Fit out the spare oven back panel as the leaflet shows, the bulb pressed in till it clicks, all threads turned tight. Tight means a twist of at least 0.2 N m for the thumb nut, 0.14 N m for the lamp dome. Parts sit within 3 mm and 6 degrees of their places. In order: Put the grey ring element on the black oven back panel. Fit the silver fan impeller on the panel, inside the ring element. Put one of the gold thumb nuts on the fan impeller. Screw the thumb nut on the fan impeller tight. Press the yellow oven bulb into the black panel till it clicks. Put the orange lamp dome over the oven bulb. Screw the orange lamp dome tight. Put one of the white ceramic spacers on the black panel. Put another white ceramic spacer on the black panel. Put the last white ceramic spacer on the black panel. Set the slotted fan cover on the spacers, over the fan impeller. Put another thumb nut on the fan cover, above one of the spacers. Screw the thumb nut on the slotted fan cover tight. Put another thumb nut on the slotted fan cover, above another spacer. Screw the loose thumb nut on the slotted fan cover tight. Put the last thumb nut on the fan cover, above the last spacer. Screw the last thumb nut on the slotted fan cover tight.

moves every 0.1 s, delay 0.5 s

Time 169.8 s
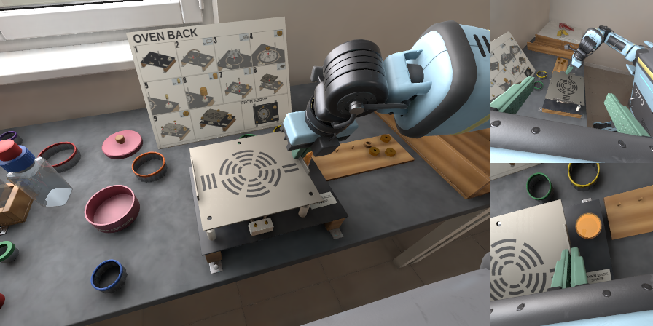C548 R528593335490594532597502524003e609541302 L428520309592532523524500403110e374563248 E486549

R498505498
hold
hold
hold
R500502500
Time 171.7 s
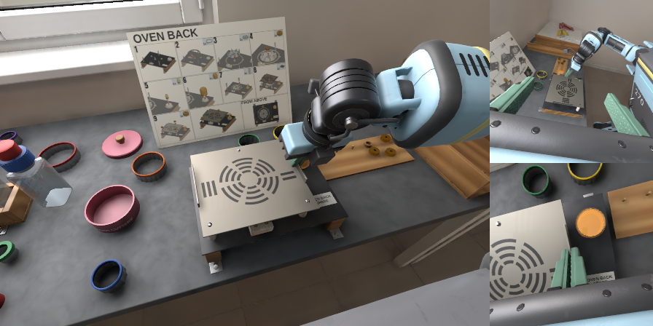C548 R528598335489594531597503524003e609544302 L428520309592532523524500403110e374563248 E486549

hold
hold
R500500499500500500513
hold
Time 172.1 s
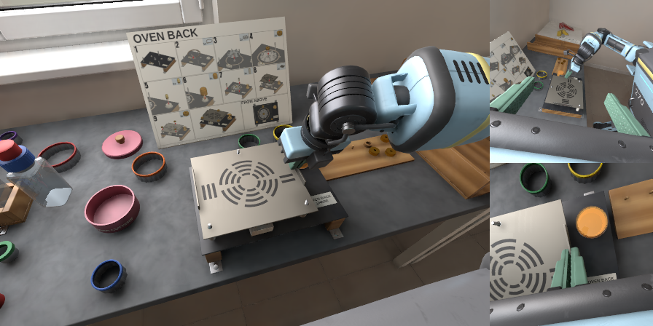C548 R527601335489594531597503524003e608545302 L428520309592532523524500403110e374563248 E486549

hold
hold
hold
hold
R503489502
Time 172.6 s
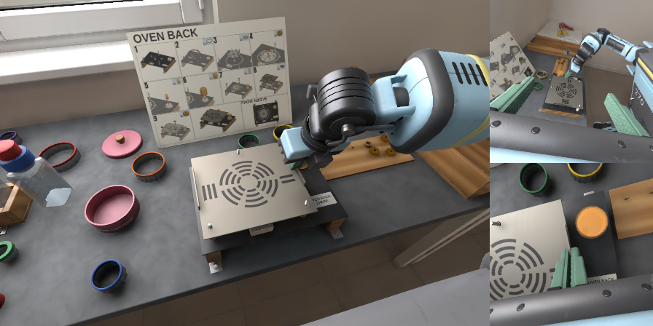C548 R527601335489594532597503524003e608545302 L428520309592532523524500403110e374563248 E486549

R510479505500499500505
R524485512497496498500
R537498518495494496500e521496485
R543506522494493497500e520498484
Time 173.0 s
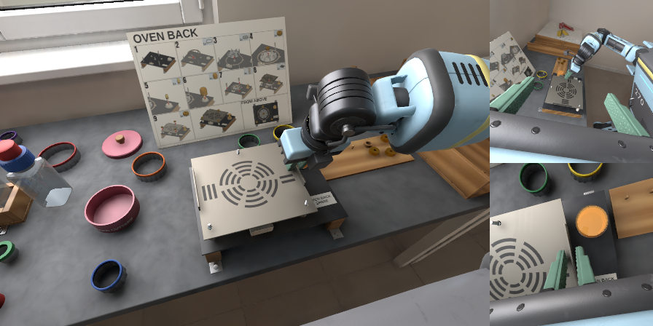C548 R527601335489594531597503524016e608545302 L428520309592532523524500403110e374563248 E486549

R544508522494493497506
R543510521495494497500
R543512521495494497504
R543512521495493496500
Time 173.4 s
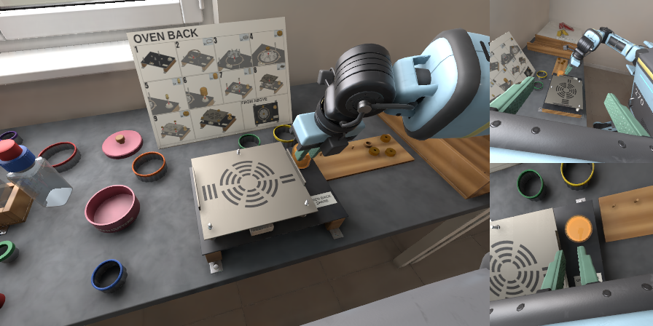C548 R533595337489595529596503527021e612543300 L428520309592532523524500403110e374563248 E486549

R543513521494492496500
R542514521494492496500
R542513521494493496500e498500502
R542514520494493496500
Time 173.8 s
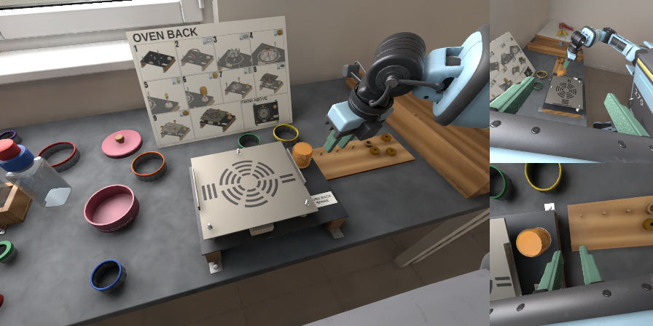C548 R554599347491598519593501537031e620543293 L428520309592532523524500403110e374562248 E486549

R540513520495493496509
R533512516496494497500
R523507512498496498500
R512503506
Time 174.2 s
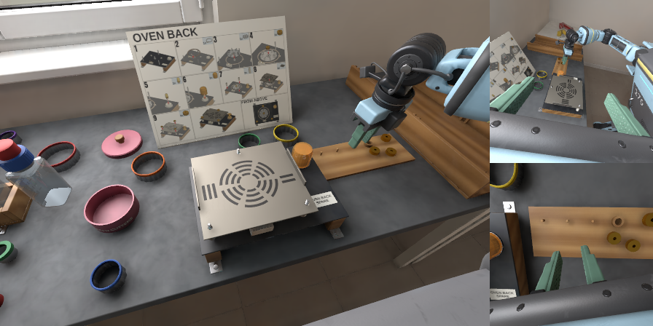C548 R571604355494599510588500547031e623545291 L428520309592532523524500403110e374562248 E486549

hold
R500500500
hold
hold
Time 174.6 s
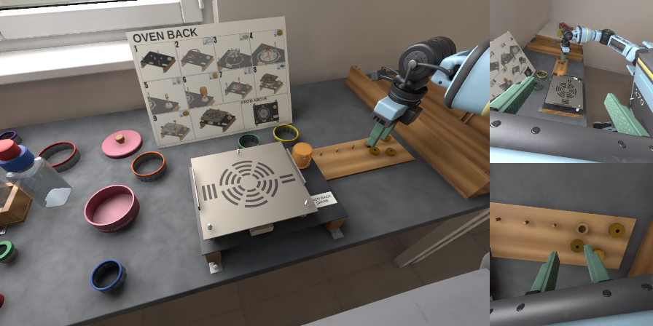C548 R589610363499600501583501556040e620547293 L428520309592532523524500403110e374562248 E486549

hold
R500508498499500500500
R500516496
R499518497
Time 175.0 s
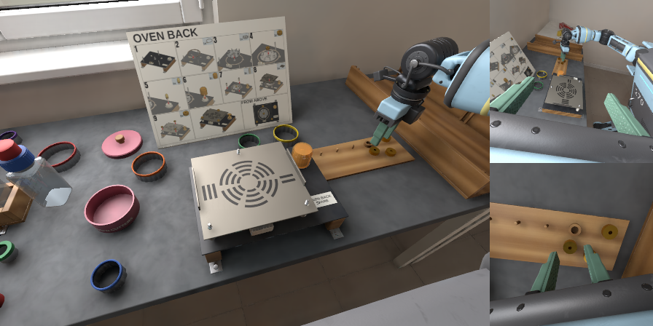C548 R591611364499600501583500556040e620547293 L428520309592532523524500403110e374562248 E486549

R499516498500500499500
R500514499
R500512499
R500508500
hold
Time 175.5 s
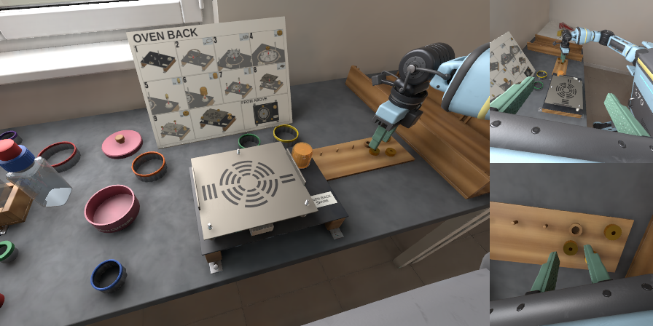C548 R591614364500600500583501556040e620548293 L428520309592532523524500403110e374562248 E486549

hold
R499499500500500500460
hold
R500500500
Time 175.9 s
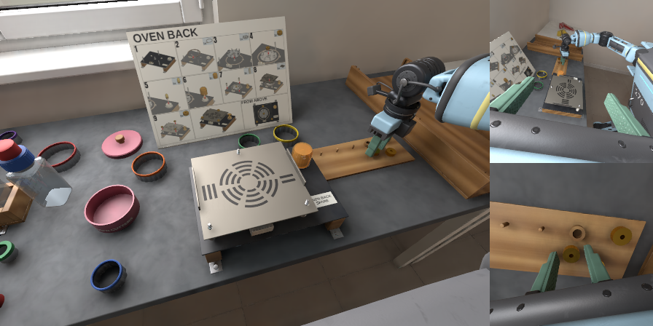C548 R591620363501600500583500556040e619551294 L428520309592532523524500403110e374562248 E486549

hold
hold
hold
hold
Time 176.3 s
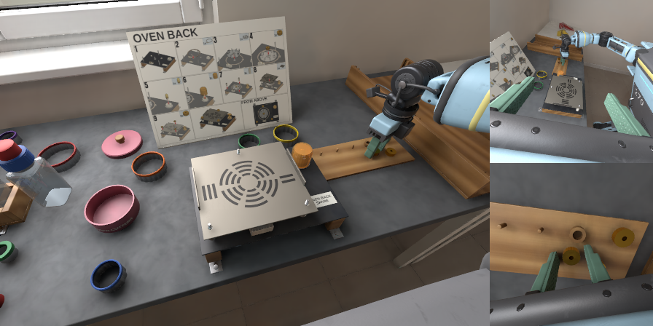C548 R591621363501600500583500556037e619551294 L428520309592532523524500403110e374562248 E486549

R496486499
R491472498500499500500
R485470497500493500500
R480477496500486500500e497488503
R475479496500483500500
R472478495500482500500
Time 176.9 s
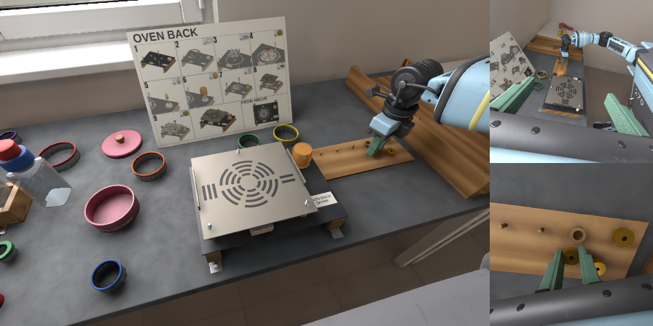C548 R591621363500600500583500556024e619551294 L428520309592532523524500403110e374562248 E486549

R470478493500481500500
R468479493500482500500
R465482493499482501500
R465485493499482500500
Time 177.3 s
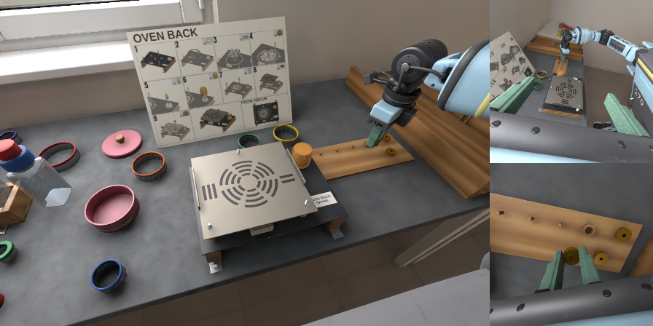C548 R585610362500600500576500565024e619547294 L428520309592532523524500403110e374563248 E486549

R465488493500482500500
R464491493500482500500
R463494493500481501500
R462497493500481501500e480496512
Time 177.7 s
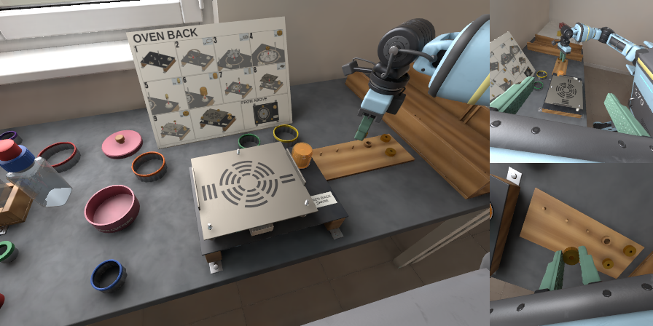C548 R571600359501600500555499583024e616543297 L428520309592532523524500403110e374563248 E486549

R462499492500482500500e480496511
R462499492500482500500e477498512
R463499493500482500500e475499512
R464500493500482501500e475499511
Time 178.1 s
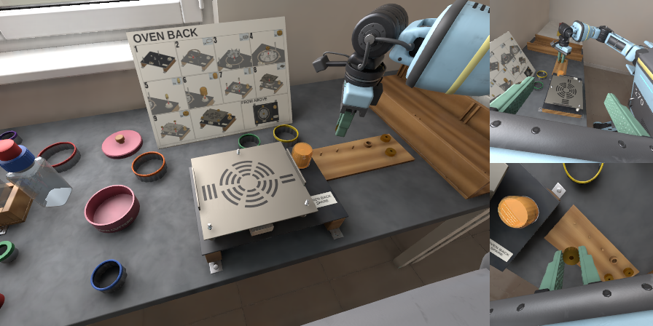C548 R556595357500600500530500595024e609542302 L428520309592532523524500403110e374563248 E486549

R461500492500482501500
R459499492500482500500
R459499492500481500500
R461499492500481500500
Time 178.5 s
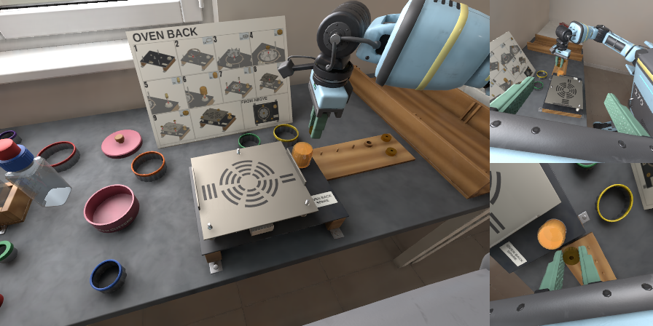C548 R539593353500600500502500600024e600540307 L428519309592532523524500403110e374562248 E486549

R465500493500482500500
R470500494500483501500
R476501495500488501500
R481502496500494500500
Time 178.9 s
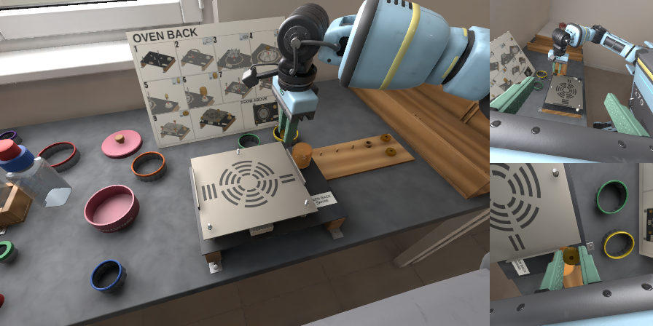C548 R521594350500600500474500597024e587540312 L428520309592532523524500403110e374562248 E486549

R489502498500498500500
hold
hold
hold
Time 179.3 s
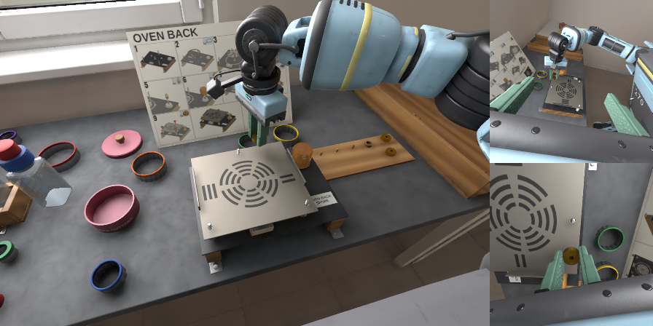C548 R507593348500600500451500587024e575540315 L428520309592532523524500403110e374562248 E486549

hold
hold
R492503498
R486507495501500500500
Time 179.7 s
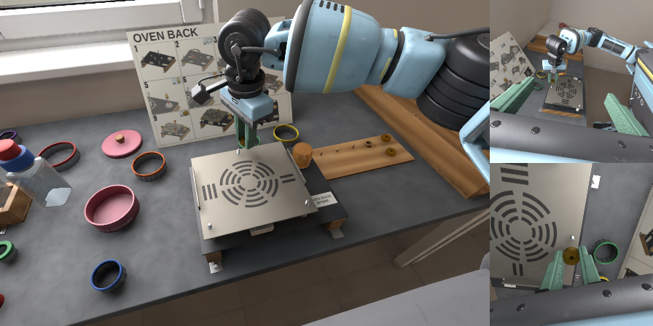C548 R501594346500600500443500582024e570541315 L428520309592532523524500403110e374562248 E486549

R489510496
R495509499
R499506500
hold
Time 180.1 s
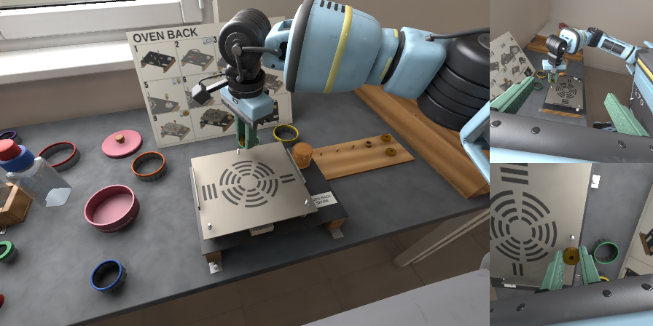C548 R500594346500600500444500583024e570541315 L428520309592532523524500403110e374562248 E486549

hold
hold
R500501500
R501503500
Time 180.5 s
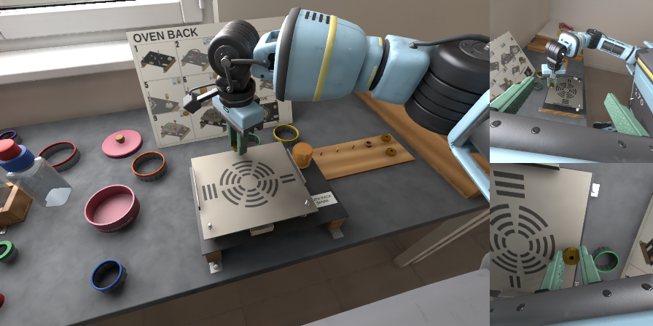C548 R496598345500600501444500583024e567542316 L428520309592532523524500403110e374562248 E486549

R501505500
R500505500
R500503500
R500500500
hold
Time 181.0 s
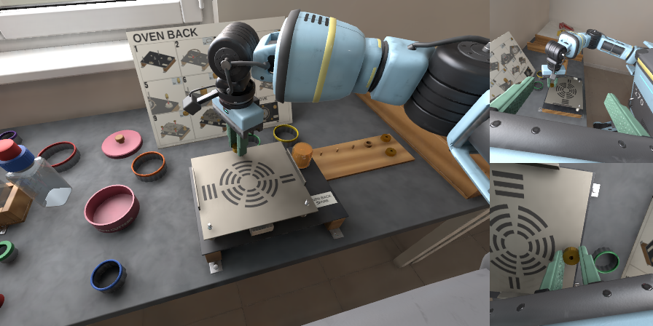C548 R496599345500600501444499583024e567543316 L428520309592532523524500403110e374562248 E486549

hold
hold
hold
hold
R500500500500521500500
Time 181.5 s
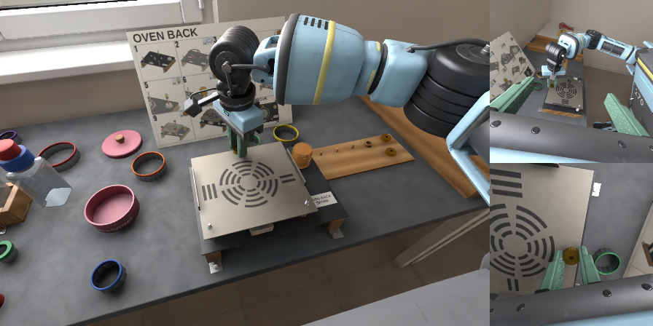C548 R496600345500600501444500583023e567543316 L428520309592532523524500403110e374562248 E486549

R500500500500541500500
R500500500500548500500
R500500500500549500500
R500500500500550500500
R500500500500549500500
R501500500500549500500e500496500
R501500500500550500500
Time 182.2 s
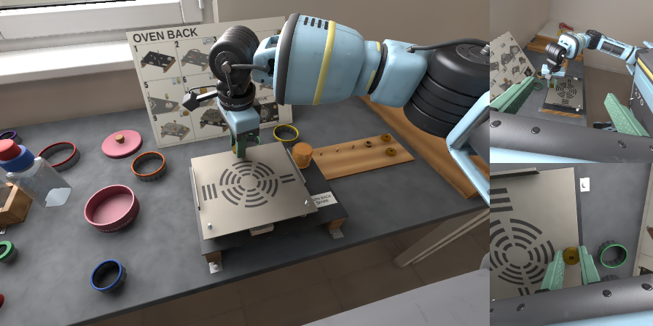C548 R496600345500600501471499596023e567544316 L428520309592532523524500403110e374562248 E486549

R501500500500549500500
R501500500500549500500
R501500500500550500500
R501500500500549501500
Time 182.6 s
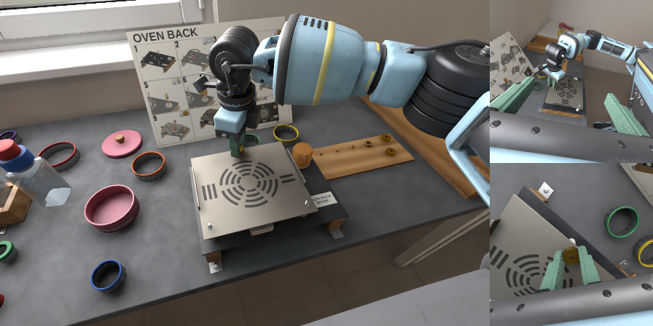C548 R496600345500600501543499590023e567544316 L428520309592532523524500403110e374562248 E486549

R501500500500549501500
R501500500500549500500
R501500500500549500500
R501500500500550500500e500495500
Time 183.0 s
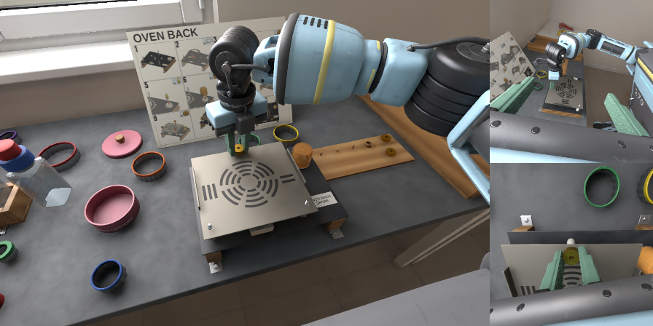C548 R497600345500600500593500536023e567543316 L428520309592532523524500403110e374562248 E486549

R501500499500550500500
R501500499500549500500
R500500499499549500500
R500500499499546500500
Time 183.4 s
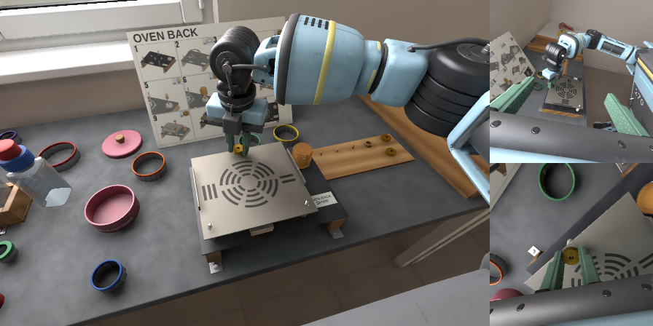C548 R497600345500600500593500463023e567543316 L428520309592532523524500403110e374562248 E486549

R500500499500528500500
R500500499500510500500
hold
hold
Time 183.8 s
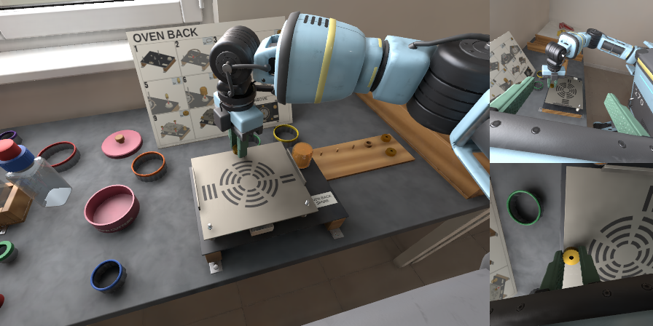C548 R497600345500600501543501410023e567542315 L428520309592532523524500403110e374562248 E486549

R500500500499500500512
hold
hold
hold
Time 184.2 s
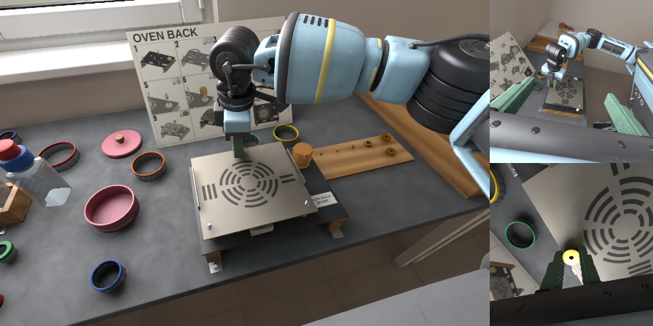C548 R497600345500600501500501400023e567542315 L428520309592532523524500403110e374562248 E486549

R500500500500496500500
R500500500501477500500
R500500499501457500500
R500500500500448500500
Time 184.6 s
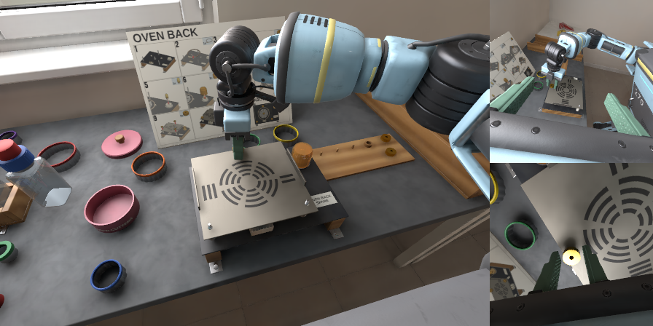C548 R497600345500600500499500400035e567542316 L428520309592532523524500403110e374562248 E486549

R500500500500447500500
R500500500500446500500
R500500500500446500500
R500500500500446500500e500498500
